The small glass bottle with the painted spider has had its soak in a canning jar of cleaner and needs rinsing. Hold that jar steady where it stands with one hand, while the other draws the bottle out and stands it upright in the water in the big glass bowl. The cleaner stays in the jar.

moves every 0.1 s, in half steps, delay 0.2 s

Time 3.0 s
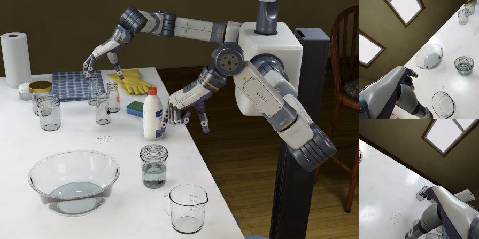C526 R443660661500600499400500499096t515488623i521606624m504606625r487607622l472604602e491635739 L510647541500600500600500500063t515507624i515401625m506456574r490460567l479461560e592656533

R554536446470506503500 L480540551500534500500t500487500i500513500
R561542441467508505500 L476544558500538500500t500487500i500512500e496510500
R567546435464510504500 L475544560500540500500t500488500i500512500e488508499
R566548434464510504500 L475544560500540500500t500490500i500512500e490500498
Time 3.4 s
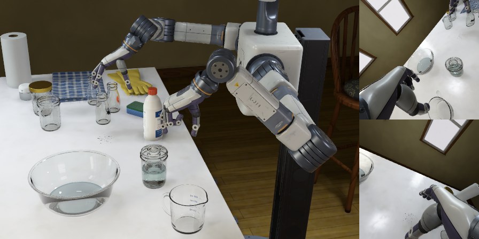C526 R454667650496598479400497504096t515488623i521606624m504606625r487607622l472604602e491643739 L506655551500600500597500477035t515488624i515419625m506456574r490460566l479461560e592657533

R567548431464508504500 L474544558502540499500t500491500i500512500
R566548434464508504500 L474544558503540501500t500491500i500511500
R566546434464508504500 L474544558501540502500t500490500i500511500
R566548434464510504500e505548469 L475546560500540500500t500489500i500505500
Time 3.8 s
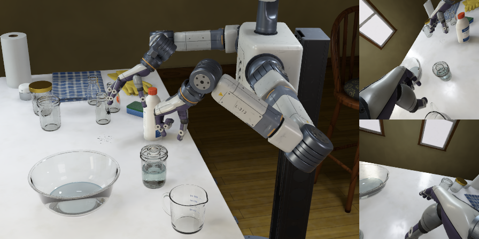C526 R468677635492589455401497512096t515488623i521606624m504606625r487607622l472604602e491655735 L501664563500600500587500450016t515476625i516434626m506456574r490460566l479461560e589656532

R566546434464510504500e505530463 L474544558500540500500t500496500i500503500
R566548434462510504500e505524458 L474546558501540502500t500493498i501509498m500500499r500500499l500500499
R566548434464508504500e505514449 L476544558503540501500t500497500i500502500m499500500r499500500l501500500
R562546438467508505500e504502443 L478542557502538499500t500493498i501506498m500500499r500500499l500500499
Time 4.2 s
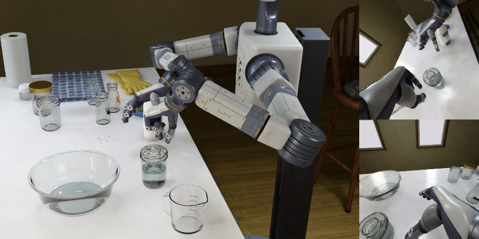C526 R481686620485574434402498519096t515488623i521606624m504606625r487607622l472604602e492663726 L495674575500600500568500427003t515467624i516442625m506456574r490460566l479461560e583651531

R552536447472506502500e498462439 L478536548500532500500t500500501i500497501m500500501r500500501l500500501
R537526461478504501500e496440444 L485528534501522502500t500497499i500504499m501500500r500500499l500500499
R518516478487504501500e497442460 L492516521501514502500t500502501i499497501r500500501l500500501
R509506491
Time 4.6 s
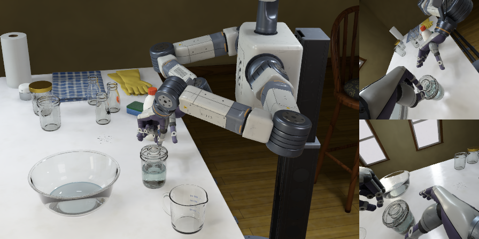C526 R491693610481560422403500523096t515488623i521606624m504606625r487607622l472604602e493661717 L491681585501600500551500414000t515463624i516444625m506456574r490460566l479461559e575645531

hold
Lm499500500
hold
R498504496 L500502500i500499500
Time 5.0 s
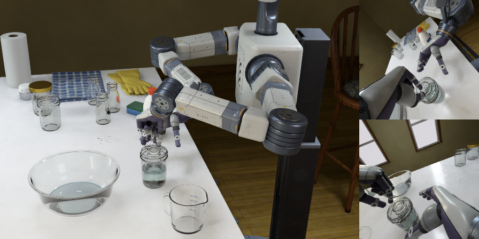C526 R493694608480557421403500525096t515488623i521606624m504606625r487607622l472604602e492654712 L491682587500600500548500412000t515465624i516443625m507456574r490460566l478461560e573644531

R497510488 L500504500
R493520475e505504478 L500506500
R487530458e509502463 L500508500
R484538448e513502452 L500512500
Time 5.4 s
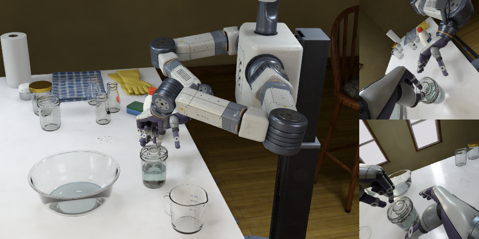C526 R492696605480557421403500525096t515488623i521606624m504606625r487607622l472604602e493655710 L491683587500600500548500412001t515465624i516442625m506456574r490460567l478461560e573644531

R486538447e515502451 L500512500
R488532455e514504458 L500512500
R492522468 L498508501
R496514482
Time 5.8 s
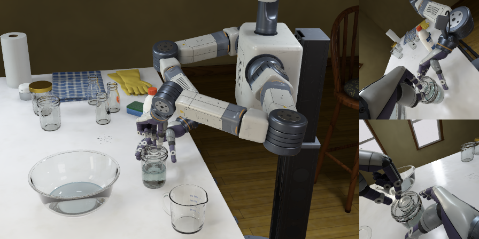C526 R489703594480557421403500524096t515488623i521606624m504606625r487607622l472604602e496655700 L491685587500600500548500412001t515465624i516442625m506456574r490460567l478461560e573644531

hold
hold
hold
Rt500505501i500495501m500495500r500495500l500497502
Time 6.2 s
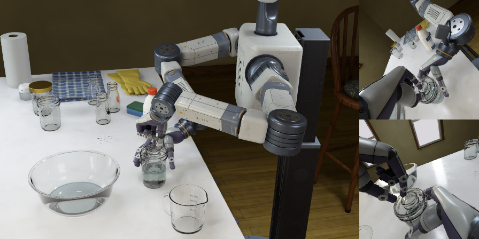C526 R489705592480557421403500525096t515488623i521606624m504606625r487607622l472604602e497656698 L490686587500600500548500412001t515465624i516442625m506456574r490460567l478461560e573645531

hold
Rt500505501i500493501m500495500r500495500l500497502
Rt500506500i500494500m500495500r500495500l500496502
Rt500506500m500495500r500495500
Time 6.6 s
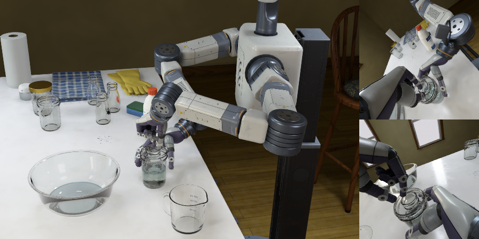C526 R489705592480557421403500525092t515493624i521600625m504601625r488602622l472601604e497656698 L490686587500600500548500412001t515465624i516442625m506456574r490460567l478461560e573645531

Rt500505500i500496500m500495500r500495500l500497501
Rt500505500i500495500m500495500r500495500
Rt500506500i500495500m500495500r500495500
Rt500506500i500496500m500495500r500495500l501491504
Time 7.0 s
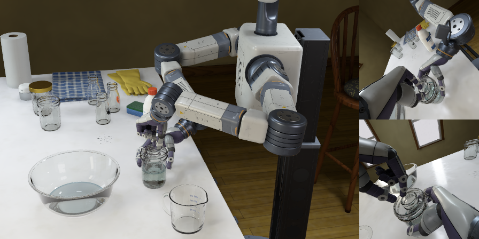C526 R489705592480557421403500525081t515499624i521594625m504596625r488596622l472597606e497656698 L490685587500600500548500412001t515465624i516442625m506456574r490460567l478461560e573645531

Rt499500500i500501500m500495500r500495500l501485504
Rt500499500m500495500r500495500l501488503
Rt500502500i500499500m499500500r500495500l500496500
Rt501516501i500493501m500498500r500497500l500504499
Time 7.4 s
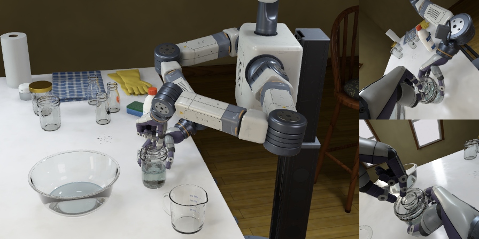C526 R489705592480557421403500525076t515501624i521592625m504590625r488589622l473584610e497656698 L490685587500600500548500412001t515465624i516442625m506456574r490460567l478461560e573645531

Rt501530498i500485500m500494499
Rt502540494i499480499m501490499
Rt502538494i499479499m500489499r500495500 L500502500
Rt502538494r500495500l500499500
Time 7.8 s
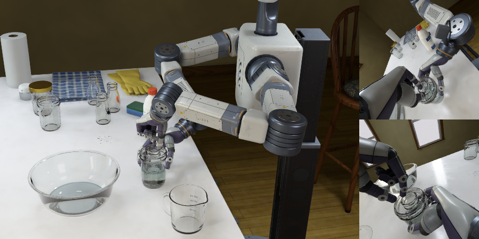C526 R489705592480557421403500525071t515505625i521591625m504591625r488586622l473587609e497656698 L490685587500600500548500412001t515465624i516442625m506456574r490460567l478461560e573645531

Ri500478499m500488499
Rt502538493
hold
hold
